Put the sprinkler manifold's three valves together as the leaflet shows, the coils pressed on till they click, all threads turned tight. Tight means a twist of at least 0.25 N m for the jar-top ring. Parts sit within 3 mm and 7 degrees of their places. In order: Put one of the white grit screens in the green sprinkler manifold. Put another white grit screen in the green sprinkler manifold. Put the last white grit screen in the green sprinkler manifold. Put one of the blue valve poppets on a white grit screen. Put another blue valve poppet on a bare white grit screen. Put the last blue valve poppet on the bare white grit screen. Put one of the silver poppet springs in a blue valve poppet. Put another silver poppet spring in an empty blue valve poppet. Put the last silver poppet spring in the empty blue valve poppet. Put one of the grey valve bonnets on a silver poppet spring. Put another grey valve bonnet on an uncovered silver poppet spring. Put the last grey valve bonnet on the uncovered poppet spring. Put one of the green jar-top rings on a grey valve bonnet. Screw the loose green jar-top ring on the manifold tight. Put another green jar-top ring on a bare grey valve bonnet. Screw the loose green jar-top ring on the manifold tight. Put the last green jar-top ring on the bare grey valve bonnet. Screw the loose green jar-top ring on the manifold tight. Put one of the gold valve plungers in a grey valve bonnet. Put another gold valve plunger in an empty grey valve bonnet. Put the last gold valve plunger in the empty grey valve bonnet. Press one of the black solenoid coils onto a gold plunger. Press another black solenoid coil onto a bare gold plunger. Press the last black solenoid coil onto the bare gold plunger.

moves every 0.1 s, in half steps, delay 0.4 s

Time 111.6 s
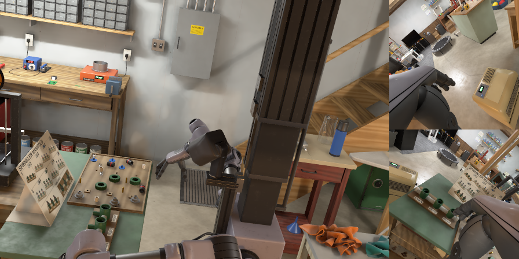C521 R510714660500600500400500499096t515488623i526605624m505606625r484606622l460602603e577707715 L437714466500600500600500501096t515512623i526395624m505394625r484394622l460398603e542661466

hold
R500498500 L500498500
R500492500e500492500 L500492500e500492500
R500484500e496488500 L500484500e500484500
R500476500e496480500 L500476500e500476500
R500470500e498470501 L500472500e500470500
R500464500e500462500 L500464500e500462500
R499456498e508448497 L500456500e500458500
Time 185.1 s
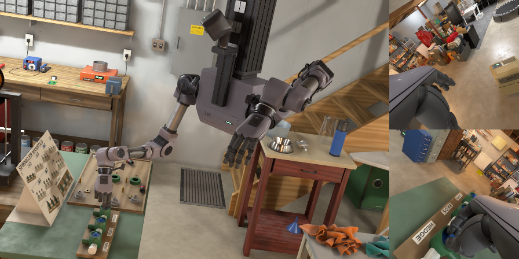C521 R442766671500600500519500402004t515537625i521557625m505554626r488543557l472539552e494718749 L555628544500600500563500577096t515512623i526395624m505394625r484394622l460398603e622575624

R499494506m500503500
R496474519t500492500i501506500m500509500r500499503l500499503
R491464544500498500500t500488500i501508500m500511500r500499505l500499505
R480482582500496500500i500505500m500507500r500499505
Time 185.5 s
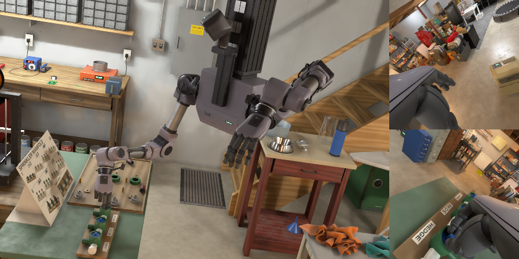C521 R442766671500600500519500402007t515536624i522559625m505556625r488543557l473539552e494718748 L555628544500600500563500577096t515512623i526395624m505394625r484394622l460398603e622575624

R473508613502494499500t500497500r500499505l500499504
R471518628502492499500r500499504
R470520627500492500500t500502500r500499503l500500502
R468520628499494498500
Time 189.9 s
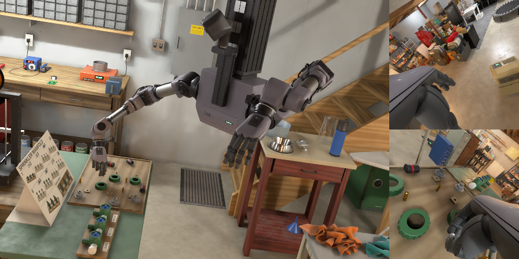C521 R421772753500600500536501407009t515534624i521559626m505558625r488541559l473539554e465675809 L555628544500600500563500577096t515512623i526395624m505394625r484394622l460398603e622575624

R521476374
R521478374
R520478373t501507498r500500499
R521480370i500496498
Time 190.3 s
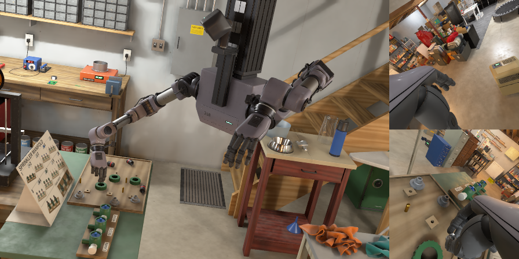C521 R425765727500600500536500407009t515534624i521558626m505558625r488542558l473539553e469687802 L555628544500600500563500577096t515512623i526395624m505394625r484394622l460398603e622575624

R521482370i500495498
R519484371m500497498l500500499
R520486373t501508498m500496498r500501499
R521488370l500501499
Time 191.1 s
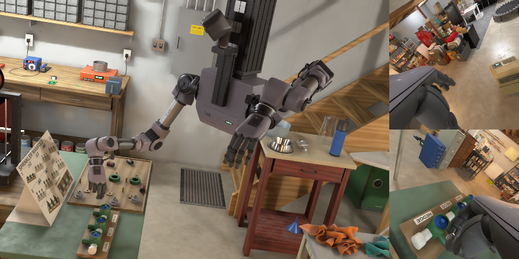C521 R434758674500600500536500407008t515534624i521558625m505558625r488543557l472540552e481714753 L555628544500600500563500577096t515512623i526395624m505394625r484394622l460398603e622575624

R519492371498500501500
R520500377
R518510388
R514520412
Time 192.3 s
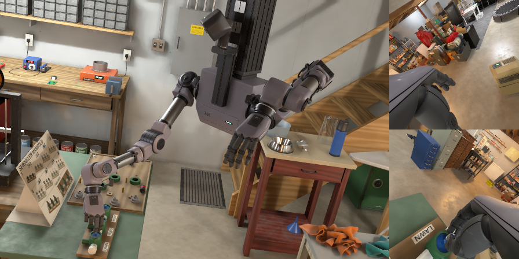C521 R442759618500600500536500407008t515535624i521558625m505558625r488543556l472540551e484692697 L555628544500600500563500577096t515512623i526395624m505394625r484394622l460398603e622575624

R500512500
R500516500
R498518501
R500516500t501506498i500497499
R499510498t500502500i500499500m500499500
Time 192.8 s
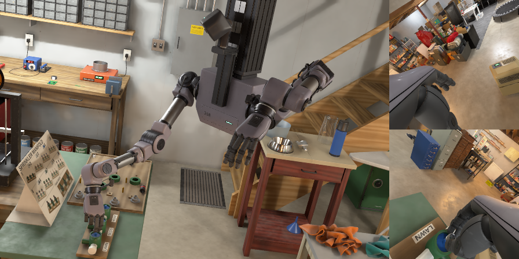C521 R442760619500600500536500407008t515535624i521558625m505558625r488543556l472540551e484692698 L555628544500600500563500577096t515512623i526395624m505394625r484394622l460398603e622575624

R499506498t500499500i500501500m500501500
hold
Rt500499500i500501500m500501500
Ri500501500m500501500
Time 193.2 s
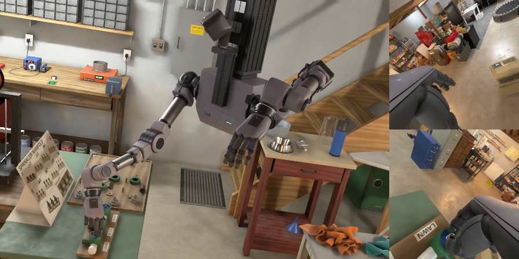C521 R442764619500600500536500407008t515534624i521558625m505558625r488543556l472540551e483691697 L555628544500600500563500577096t515512623i526395624m505394625r484394622l460398603e622575624

Rt500497500i500503500m500503500
Rt500495500i500505500m500505500r500499503l500499502
Rr500498506l500499504
R501500502t500495500r500497507l500499504
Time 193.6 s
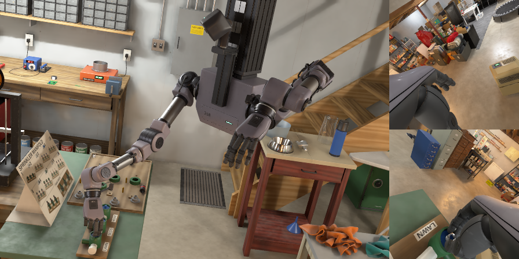C521 R442764619500600500536500407012t515533624i522560626m505559625r488543556l472540551e482690696 L555628544500600500563500577096t515512623i526395624m505394625r484394622l460398603e622575624

R500496504t500495500m500501500r500499505l500499504
R498476518t500494500i500503500m500503500r500499503l500499504
R492458543t500498500r500500502l500499503
R485468584t501500500m500502500l500499502
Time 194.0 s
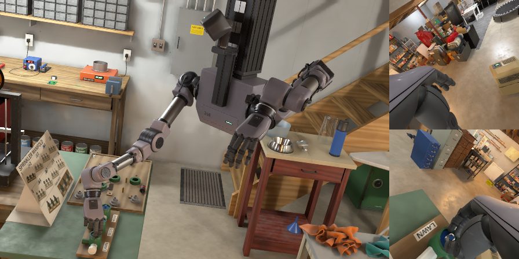C521 R442764619500600500536500407017t515531624i522563625m505564625r488542559l472540553e482690696 L555628544500600500563500577096t515512623i526395624m505394625r484394622l460398603e622575624

R480490620502500499500t500502500r500500501
R475502638
R477502637
R476502639
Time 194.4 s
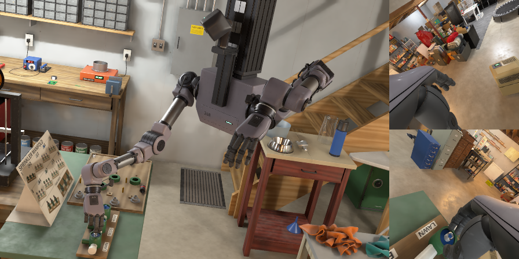C521 R442760622500600499536500407026t515525624i522566625m505566625r489540565l473538558e485696701 L555628544500600500563500577096t515512623i526395624m505394625r484394622l460398603e622575624

R477504641
R476504639
R475504638
R474504641
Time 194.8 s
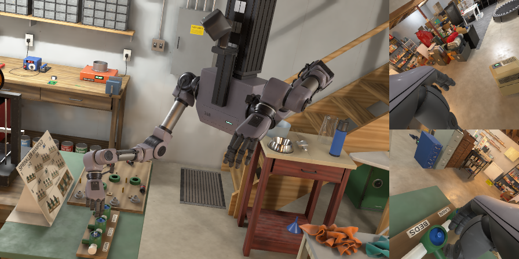C521 R437758648499600500535500407025t515527624i522567625m505567625r489540566l473538559e486710723 L555628544500600500563500577096t515512623i526395624m505394625r484394622l460398603e622575624

R475506638
R476508639
R477510637
R475512635
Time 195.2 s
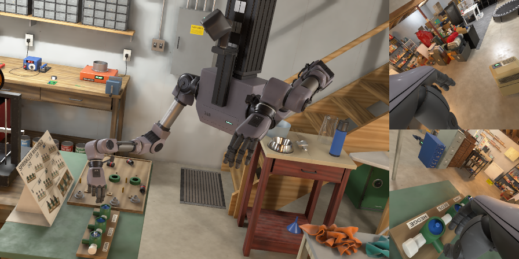C521 R433759676499600500536500407025t515527624i522567625m505567625r489540566l473538559e481714751 L555628544500600500563500577096t515512623i526395624m505394625r484394622l460398603e622575624

R476514632
R477516637
R477516634
R477518637
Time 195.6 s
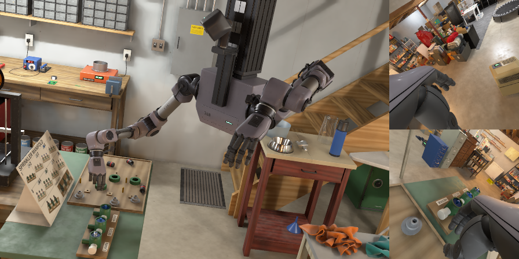C521 R428760705500600500536500407025t515527624i522567625m505567625r489540566l473538559e474704782 L555628544500600500563500577096t515512623i526395624m505394625r484394622l460398603e622575624

R475520635
R475520635
R477520634
R477520637
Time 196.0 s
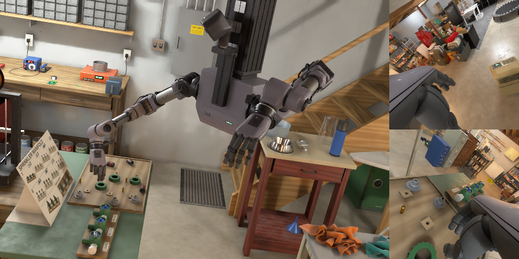C521 R423763732500600500536500407025t515527624i522567625m505567625r489540566l473538559e466683804 L555628544500600500563500577096t515512623i526395624m505394625r484394622l460398603e622575624

R479520633
R478520631
R479522626
R483522599
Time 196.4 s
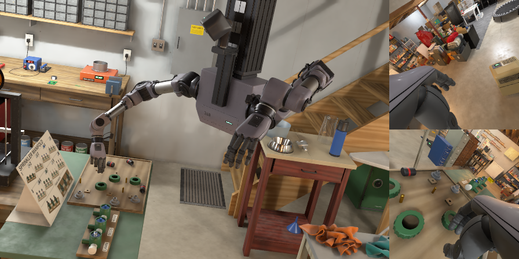C521 R418767760500600500536500407025t515527624i522567625m505567625r489540566l473538559e461668810 L555628544500600500563500577096t515512623i526395624m505394625r484394622l460398603e622575624

R490520566
R496512531
R499506510
hold
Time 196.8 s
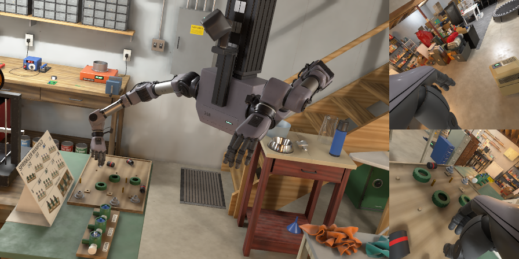C521 R413771787500600499536499407025t515527624i522567625m505567625r489540566l473538559e462671809 L555628544500600500563500577096t515512623i526395624m505394625r484394622l460398603e622575624

hold
hold
R500502500
R498510501
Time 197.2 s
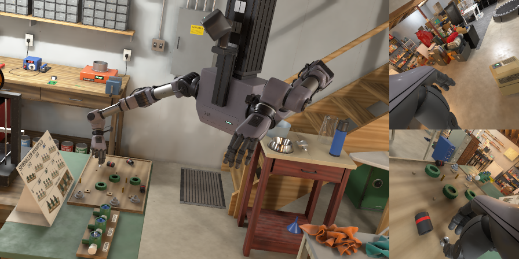C521 R412774796500600500536499407025t515527624i522567625m505567625r489540566l473538559e461676804 L555628544500600500563500577096t515512623i526395624m505394625r484394622l460398603e622575624

R500518500
R502522499
R500520500t500501500i500498500m500499500
R500516500t500505500i499494500m500495500
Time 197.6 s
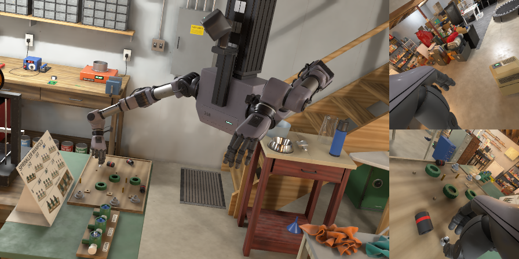C521 R412774796500600500536500407025t515527624i522567625m505567625r489540566l473538559e461677804 L555628544500600500563500577096t515512623i526395624m505394625r484394622l460398603e622575624

R500510500t500508500m500492500
Rt500504500i499494500m500495500
Rt500504500i499495500m500495500
R499500498t500503500m500496500
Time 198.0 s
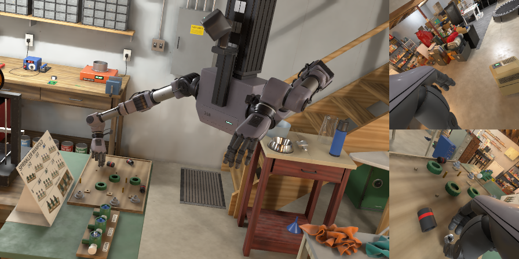C521 R412778796500600500536500407024t515527624i522566626m505566625r489540566l473538559e460681799 L555628544500600500563500577096t515512623i526395624m505394625r484394622l460398603e622575624

Rt500504500m500497500
Rt501503499i500497499m500499499
Rt501508497i500495498m500498498r500500497l500500498
hold
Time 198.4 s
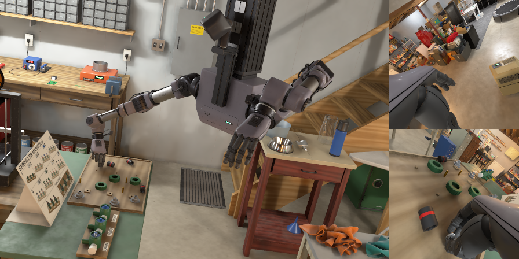C521 R412779796500600500536500407011t515533624i522559626m505559625r489540566l473538559e460683797 L555628544500600500563500577096t515512623i526395624m505394625r484394622l460398603e622575624

Rt501509497i500494498m500496498r500500497l500500497
R501498497t501508498m500496499r500500497
R502484482l500500498
R506468461r500500497l500500498
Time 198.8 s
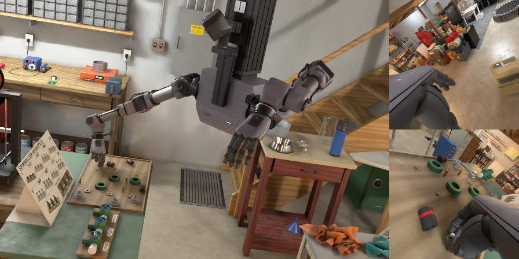C521 R412779796500600500536500407009t515534624i521558626m505558625r489540564l473538558e460683797 L555628544500600500563500577096t515512623i526395624m505394625r484394622l460398603e622575624

R515462424500500500500
R524468389r500501497l500501498
R531472368
R531472363r500501498l500501498
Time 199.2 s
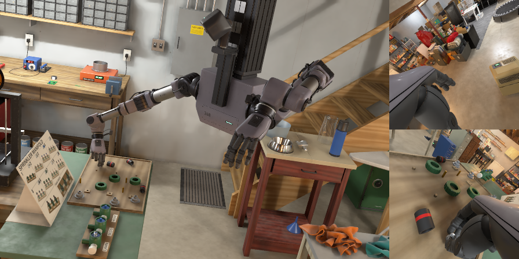C521 R412778795500600500536500407008t515534624i521558625m505558625r489540561l473538556e461681800 L555628544500600500563500577096t515512623i526395624m505394625r484394622l460398603e622575624

R528472363
R527474366r500501499l500501498
R527474366
R527476366
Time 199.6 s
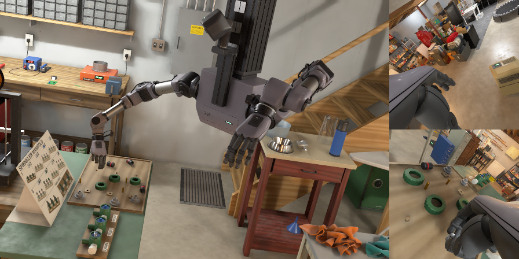C521 R417771771500600501536501407008t515534624i521558625m505557625r488541558l473539553e462669810 L555628544500600500563500577096t515512623i526395624m505394625r484394622l460398603e622575624

R526480367
R527482361
R526484364
R527484361
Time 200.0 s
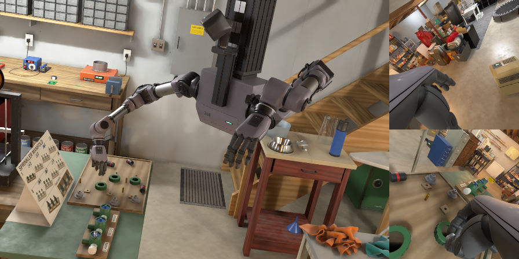C521 R423765743500600501536501407008t515534624i521558625m505557625r488542556l472540551e463673809 L555628544500600500563500577096t515512623i526395624m505394625r484394622l460398603e622575624

R528486363
R528488360
R526492364
R526494364
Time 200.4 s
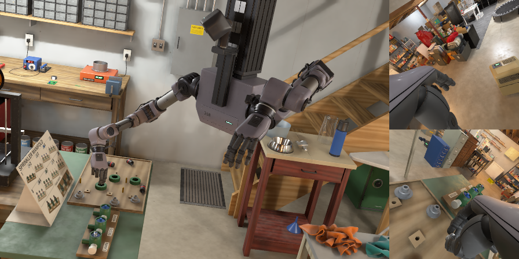C521 R428762716500600500536500407008t515534624i521558625m505557625r488542556l472540551e471694796 L555628544500600500563500577096t515512623i526395624m505394625r484394622l460398603e622575624

R528494363
R529494364
R528494363
R527494368
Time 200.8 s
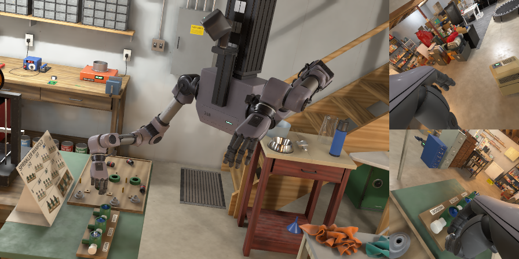C521 R434760687500600500535500407008t515534624i521558625m505557625r488542556l472540551e479712768 L555628544500600500563500577096t515512623i526395624m505394625r484394622l460398603e622575624

R522500390
R515508421
R509508459
hold
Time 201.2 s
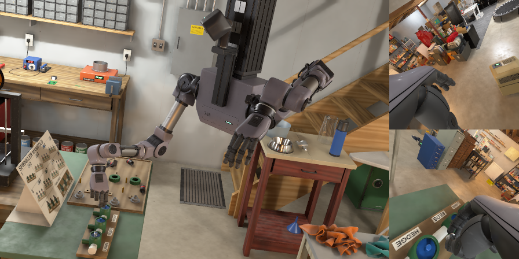C521 R439759659500600500536500407008t515534624i521558625m505557625r488542556l472540551e487715737 L555628544500600500563500577096t515512623i526395624m505394625r484394622l460398603e622575624

hold
hold
R500504500
R500506500
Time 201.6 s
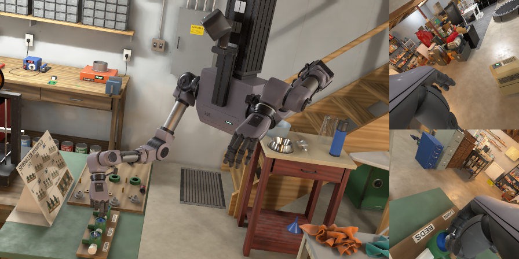C521 R442759645500600501536500407008t515534624i521558625m505557625r488542556l472540551e490710720 L555628544500600500563500577096t515512623i526395624m505394625r484394622l460398603e622575624

R500512500
R500518500
R500520500
R500516500t500507498i500496499m500498499r500501499
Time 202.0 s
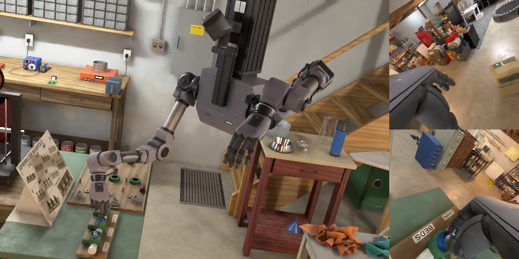C521 R442760645500600500536500407008t515534624i521558625m505557625r488542556l472540551e490710720 L555628544500600500563500577096t515512623i526395624m505394625r484394622l460398603e622575624

R500510500t500502500i500499500m500499500r500501500
R500506500t500499500i500501500m500501500r500499500
Rr500499501
Rt500499500i500501500m500501500
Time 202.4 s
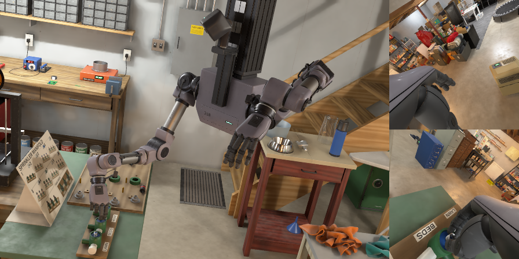C521 R442763645500600500536500407008t515534624i521558625m505557625r488542556l472540551e490710720 L555628544500600500563500577096t515512623i526395624m505394625r484394622l460398603e622575624

Ri500501500m500501500
Rt500497500i500503500m500503500
Rt500494500i501505500m500505500r500499502l500499502
Rt501493500m500505500r500499505l500499504
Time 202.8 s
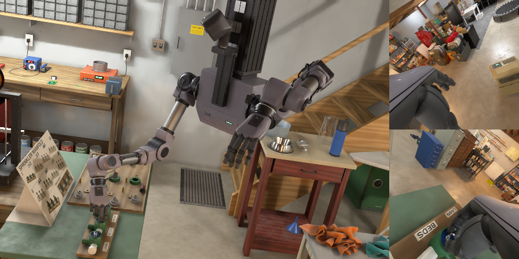C521 R442764645500600500536500407011t515533624i521559626m505559625r488542556l472540551e490710720 L555628544500600500563500577096t515512623i526395624m505394625r484394622l460398603e622575624

Rt501493500r500498506l500498506
R499496503i500503500r500499506l500499505
R497478514500506500500t500495500i501505500m500502500l500499504
R492462532500518500500t499500500m500502500r500500503
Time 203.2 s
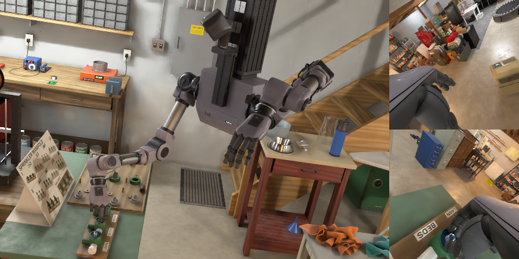C521 R442764645500600500536500407016t515531624i522562625m505563625r488541558l473539552e490710720 L555628544500600500563500577096t515512623i526395624m505394625r484394622l460398603e622575624

R482474569500540500500t500502500i500502500
R475496597500560500500l500500501
R474510617500570500500t500502500i500499500
R472510618499570498500
